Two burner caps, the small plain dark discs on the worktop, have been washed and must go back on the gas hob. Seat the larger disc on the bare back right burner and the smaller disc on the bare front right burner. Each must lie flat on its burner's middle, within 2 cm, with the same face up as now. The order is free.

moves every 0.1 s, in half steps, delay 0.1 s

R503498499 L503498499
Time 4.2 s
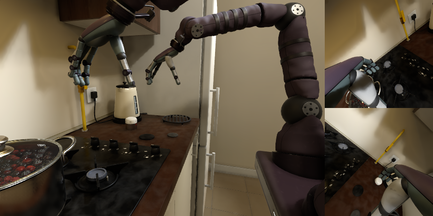C512 R503515456500600500404500530114t515476637i521609641m504609641r487610636l472611618e621453439 L468508369500600500596500471114t515524637i521391641m504391641r487390636l472389618e568453305

Rm500498500
Ri498500500m500476498r500488501l500497502
Ri496500500m501443479r501451491l498472508
Ri495500500m502434452r502429464l501433494
Ri496500500m502455446r504441438l505425460
Rm502483463r502472451l507454439
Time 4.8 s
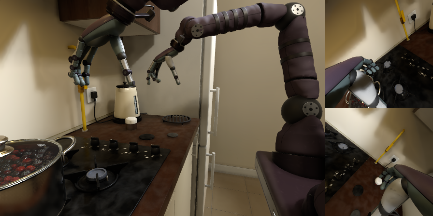C512 R503515456500600500405500530090t515475637i517609641m505552618r489560625l470577626e621453439 L468508369500600500596500471114t515524637i521391641m504391641r487390636l472389618e568453305

Rl504488456
Rm500499495r501499492l502502481
Rt500501500i500499500r500500494l501502494
R504510500t500511502i500488500
R509528504t500513502i500488500
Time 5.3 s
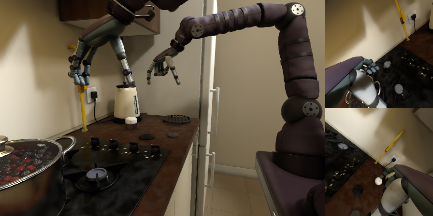C512 R503515456500600500404500530082t515475637i515609641m506535580r491532572l478531564e621453439 L468508369500600500596500471114t515524637i521391641m504391641r487390636l472389618e568453305

R516550507t500515502i500488500
R522568510i500488500
R524582511i500488499
R525592513i500488494
R527596514t500504498i500495497
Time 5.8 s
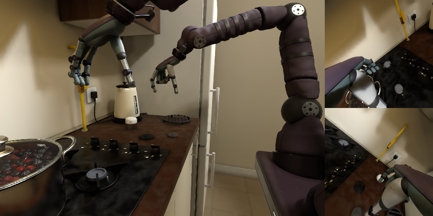C512 R506525458500600500404500530053t515494642i515588640m506535580r491532571l478532563e622453439 L468508369500600500596500471114t515524637i521391641m504391641r487390636l472389618e568453305

R528598515t500508496i500497495
R528598515t500508497i500497499
R527598514t500509501i501488496m500500497r500501497l500500498
R525598513t500500498i500500499m501500500r500501500l499500500
R521598512t500503500i500499500r501500500
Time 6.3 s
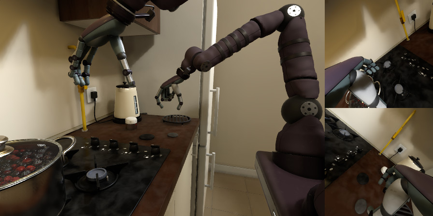C512 R511546461500600500405500530039t515502638i515578634m506535579r491532570l478532562e621454441 L468508369500600500596500471114t515524637i521391641m504391641r487390636l472389618e568453305

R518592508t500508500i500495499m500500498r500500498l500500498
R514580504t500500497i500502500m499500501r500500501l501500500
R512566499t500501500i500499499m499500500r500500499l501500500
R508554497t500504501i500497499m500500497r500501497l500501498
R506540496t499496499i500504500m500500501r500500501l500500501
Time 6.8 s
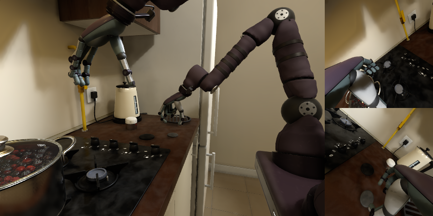C512 R514565463500600500405500530035t516506636i515577633m506535579r491532569l478532562e615456445 L468508369500600500596500471114t515524637i521391641m504391641r487390636l472389618e568453305

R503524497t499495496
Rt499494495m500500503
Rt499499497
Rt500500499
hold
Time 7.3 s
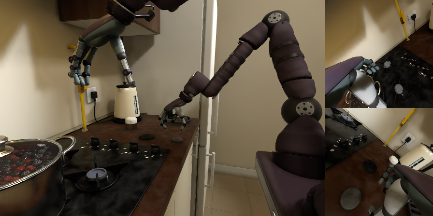C512 R515570463500600500405500530040t514503633i515580633m506535580r491532570l478532563e613457447 L468508369500600500596500471114t515524637i521391641m504391641r487390636l472389618e568453305

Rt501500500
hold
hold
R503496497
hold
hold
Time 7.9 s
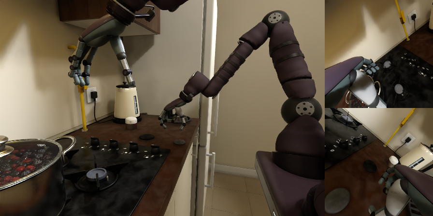C512 R515570463500600500405500530040t515503633i515581633m506535580r491532570l478532563e613457447 L468508369500600500596500471114t515524637i521391641m504391641r487390636l472389618e568453305

R501498498
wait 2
R506498483
R511500466
R516500446
R517500438
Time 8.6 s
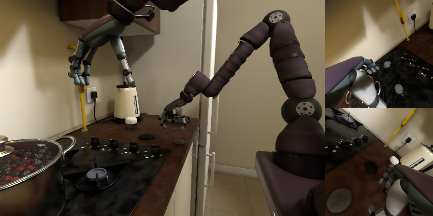C512 R515570461500600500404500529040t515503633i515581633m506535580r491532570l478532563e614457447 L468508369500600500596500471114t515524637i521391641m504391641r487390636l472389618e568453305

R520502428
R520504426
R520510428
R518518436
R514530454
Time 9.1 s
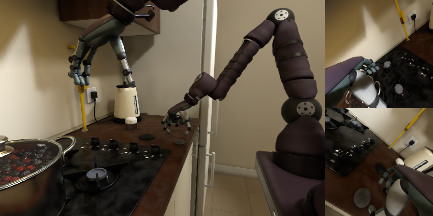C512 R519571447500600500405500530040t515503633i515581633m506535580r491532570l478532563e616456445 L468508369500600500596500471114t515524637i521391641m504391641r487390636l472389618e568453305

R510542474
R504542491
R502534496
R501520498
hold
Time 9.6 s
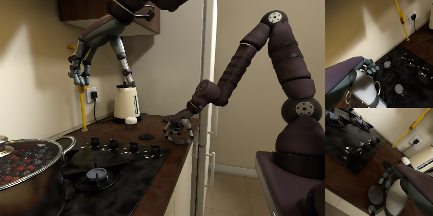C512 R520578441500600500404500530040t515503633i515581633m506535580r491532570l478532563e611457447 L468508369500600500596500471114t515524637i521391641m504391641r487390636l472389618e568453305

hold
R503510499
Ri499500501
hold
R503512499t500505493i500495493
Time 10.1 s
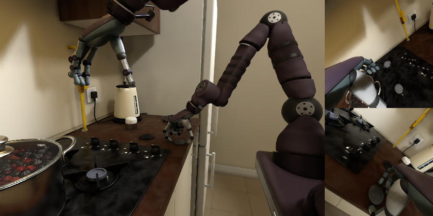C512 R520578441501600500404501530040t515503632i515581633m506535580r491532570l478532563e611458447 L468508369500600500596500471114t515524637i521391641m504391641r487390636l472389618e568453305

R502516501
R502518501t500506493i500495493
R500512500t500504495i500496495
R503510499t500506497i500495497
Rt500503498i500499500
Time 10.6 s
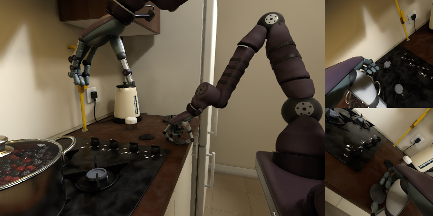C512 R521581441501600500404501530030t515509623i515574624m506535580r491532570l478532563e609458448 L468508369500600500596500471114t515524637i521391641m504391641r487390636l472389618e567453305

Rt500504500i500497501m500500499r500500498l500500499
Rt501506499i501495500m500500496r500500496l500500497
Ri501494500
Rm500500496r500500496l500500497
Rm500500496r500501496l500500497
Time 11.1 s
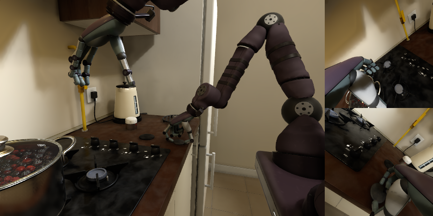C512 R520581441500600500405500530028t516512622i515574623m506535576r491532567l478532560e609459449 L468508369500600500596500471114t515524637i521391641m504391641r487390636l472389618e568453305

Rm500500496
R500502500t500505500m500500496r500501497l500501497
R500498500m500500496r500501497l500501497
R500492500
R503486499m501501497r500501497l500501497
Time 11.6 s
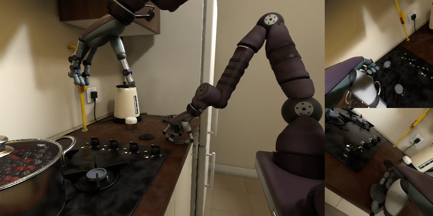C512 R520581441500600500404500530028t515511623i515574624m506535570r491534561l478533555e609459449 L468508369500600500596500471114t515524637i521391641m504391641r487390636l472389618e568453305

R503480499
R503476499t500506499i501493498m500501498r500501498l499501498
R503478499m500501498r500502498l499501499
Rm500502498l499502499
Rm500501499
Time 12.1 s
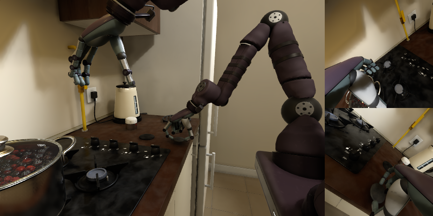C512 R520577441500600500405500530029t515512623i515574625m507537566r491536557l477534552e612457447 L468508369500600500596500471114t515524637i521391641m504391641r487390636l472389618e568453305

hold
hold
R496478494 L509500475
R490454489 L515498452
R475428473 L521498428
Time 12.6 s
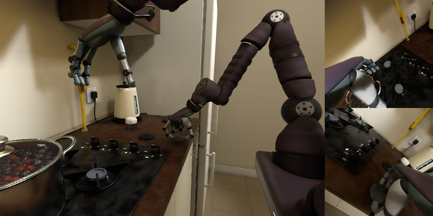C512 R520575441500600500405500530029t515512623i515574625m507537566r491537557l477536552e613457446 L468508368501600500596499471114t515524637i521391641m504391641r487390636l472389618e568453304

R459416455 L523496420
R438430433 L524498419
R422454416502500501500 L524500417
R410480407501500503500 L524500417
R405494404502500505500 L524498417
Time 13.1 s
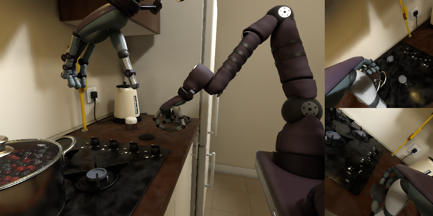C512 R508562429500600500404500530029t515512623i515574625m507537566r491537557l477536552e612455441 L472508351500600500596500471114t515524637i521391641m504391641r487390636l472389618e576453295

R403500404 L526498418
R403502404501500507500e394530483 L526498418
R401504403501500507500 L526498418
R401504403501500507500 L525498419
R401504403501500507500 L521498428
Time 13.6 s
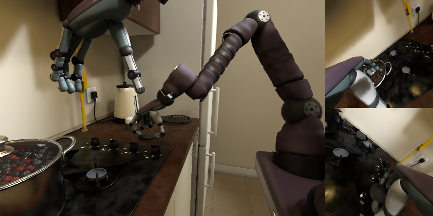C512 R487563409497600501405496530029t515512623i515574625m507537566r491537557l477536552e590460438 L477508334500600500596500470114t515524637i521391641m504391641r487390636l472389618e586454287

R403504404503500508500 L518498440
R408504408503500508500 L513500462
R413502415501500507500 L508498482
R428502430501500507500
R447500447501500507500
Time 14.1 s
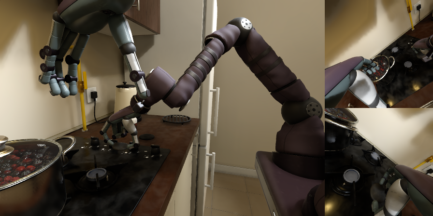C512 R467564390493600502405492529029t515512623i515574625m507537566r491537557l477536552e570468428 L480508324500600500596500470114t515524637i521391641m504391641r487390636l472389618e591455282

R468500468
R487498485
L504498502
hold
hold
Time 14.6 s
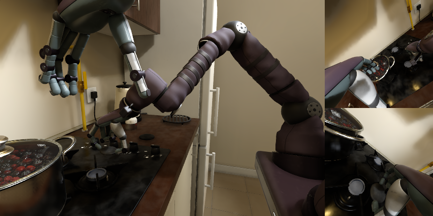C512 R461564384490599503405490529029t515512623i515574625m507537566r491537557l477536552e564472423 L480508324500600500596500471114t515524637i521391641m504391640r487390636l472389618e591455282

hold
hold
R503498503 L505496502
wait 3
Rt499505500i501492497
R504498502
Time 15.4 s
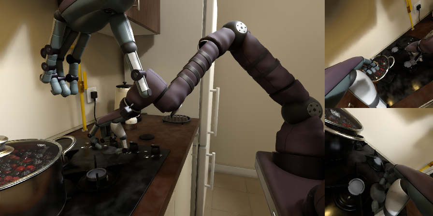C512 R461564384490599503405490529029t515512623i515574625m507537566r491537557l477536552e564472423 L480508324500600500596500471114t515524637i521391641m504391641r487390636l472389618e592455282

hold
R500498491501500503500
R490500474501500507500
R480504452504500511500
R473508439503500512500
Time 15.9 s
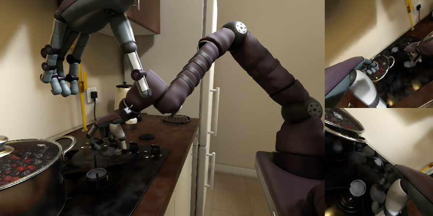C512 R460564382488599504405488529030t514511623i516573624m507537566r491537557l477536552e564473422 L480508324500600500596500471114t515524637i521391641m504391641r487390636l472389618e592455282

R475512438504500515500
R481516450504500515500
R489520466503500512500
R496524485
R502522496
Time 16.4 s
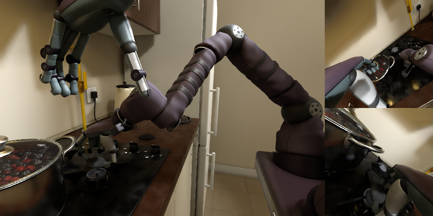C512 R455568372479598507407478529030t514511623i516573624m507537566r491537557l477536552e558477414 L480508324500600500596500471114t515524637i521391641m504391641r487390636l472389618e592455282

R507518499
R509510500
R510506498
R509504500499500497500t501507499
R504506500498500495500
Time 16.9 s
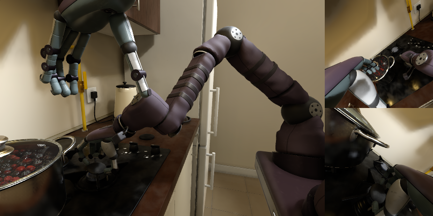C512 R455571371479597507407478529030t514511623i516573624m507537566r491537557l477536552e557479414 L480508324500600500596500471114t515524637i521391641m504391641r487390636l472389618e592455282

R502508501496500485500
R498508504492500474500
R496506505491500472500
R496506505491500472500
R497504501492500479500
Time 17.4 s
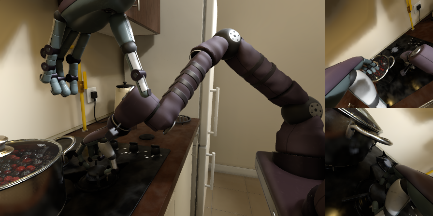C512 R456573371492600503405492530030t515511623i516573624m507537566r491537557l477536552e555480414 L480508324500600500596500471114t515524637i521391641m504391641r487390636l472389618e592455282

R500502500
hold
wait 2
R504498502t500505499i500495499
R504496502t500502500i500498500
R504494502t501499501i500501502
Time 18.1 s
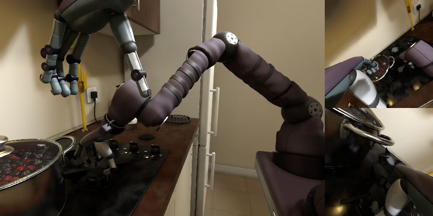C512 R456574371500600500405500530030t515511623i515573624m507537566r491537557l477536552e554483414 L480508324500600500596500471114t515524637i521391641m504391640r487390636l472389618e592455282

R501492503t500497504i500503505
R501490503t499497505i500503505
R502488501t499498504
R504484502m500499501r500499501l500499501
R504478502t500499501
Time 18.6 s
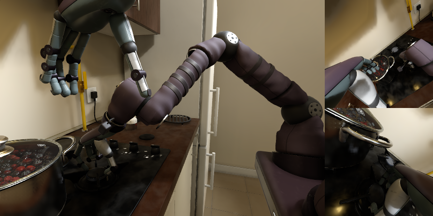C512 R456573371500600500405500530035t514507628i515577629m507537566r491537557l477536552e554482414 L480508324500600500596500471114t515524637i521391641m504391641r487390636l472389618e592455282

R502462501m500499506r500498505l501498504
R500448504i500501500m500499507r500498506l501498505
R493434515m500499507r500498507l500498506
R487428529m500499507r500499507l500499506
R481436542m500500506r500498506l500499505
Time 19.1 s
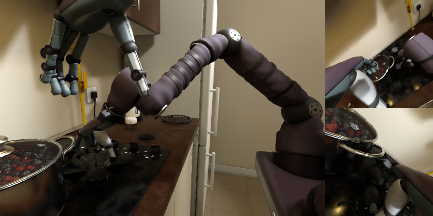C512 R455565371500600500405500530035t515507629i515578629m507536573r491534564l478533557e556480415 L480508324500600500596500471114t515524637i521391641m504391641r487390636l472389618e592455282

R480450544r500499504
R486472535t501499500m500500502
R494486519
Rt500499500
hold
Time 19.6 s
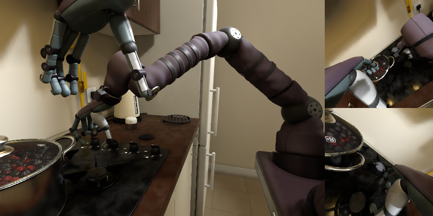C512 R452556379500600500405500530035t515506629i515578629m507535579r491532570l478532562e557478418 L480508324500600500596500471114t515524637i521391641m504391641r487390636l472389618e592455282

hold
Ri500500501
Rt501497503i500504504m499500506r500500501
Rt502489508i501512507m499504523r500499516l500497507
Rt501480510i504520509m497535552r498514545l498499534
Rt499476506i506526507m498561553r496549561l493529559
Rt500483501m499566533r497575546l492571549
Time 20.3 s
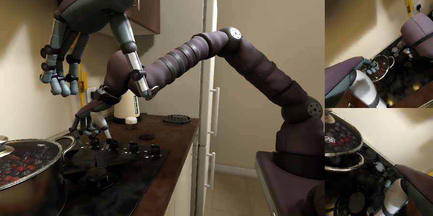C512 R451556379500600500405500530057t516494637i516591637m505541608r491531590l478527574e557478418 L480508324500600500596500471114t515524637i521391641m504391641r487390636l472389618e592455282

Rt500490498r499554520l494573521
Rt500496499m500518500l499549496
Rm500506499r500512499l503519494
R501498503t499505502i500494500m500494500r499496499l503497499
R497498507496508505500t499515502i500488500m500488500r500490499l502485501
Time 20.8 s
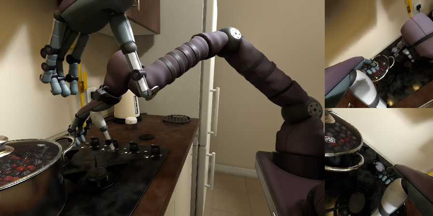C512 R451556379500600500405500530114t516476637i521609641m504608641r488602637l470609620e557478418 L480508324500600500596500471114t515524637i521391641m504391641r487390636l472389618e592455282

R491498511492516507500t500517502i500488500m500488500r500489500l501488501e497504507
R484496515488522512500t500513500i500489500m500488500r500488500l500490499
R481496518485524513500t500511500i500488500m500488500r500488500l500489500
R475498522485524513500t500511500i500488500m500488500r500488500l500489500
R472496523485524513500t500511500i500488500m500488500r500488500l500488500
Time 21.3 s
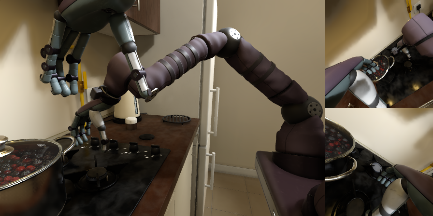C512 R449555380494600494408497540080t515496640i521592641m504590641r488587636l473589621e557479419 L480508324500600500596500471114t515524637i521391641m504391641r487390636l472389618e592455282

R467496525485524513500t500510500i500488500m500488500r500488500l500488500
R464496526485526513500t500508500i500488500m500488500r500488500l500488500
R463496527485526513500t500506500i500488500m500488500r500488500l500488500
R462496527487526514500t500505500i500488500m500488500r500489500l500489500
R461496528487524514500t500506500i500488500m500489500r500494500l500495500
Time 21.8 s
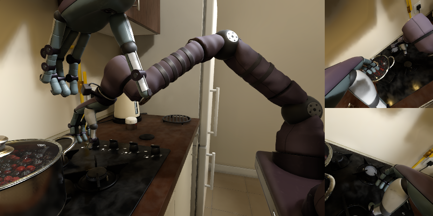C512 R441555385483598486418494556046t515511640i521572641m504571641r488568636l473570621e556481419 L480508324500600500596500471114t515524637i521391641m504391641r487390636l472389618e592455282

R461498528487524514500t500507500i500494500m500494500r500496500l500497500
R461496528485524513500t500508500i500495500m500496500
R461496528485526513500t500502499i500497499m500498499
R461496528485526513500t501510498i499492498m500496499
R462498527487524514500t500503500i500498500m500499500
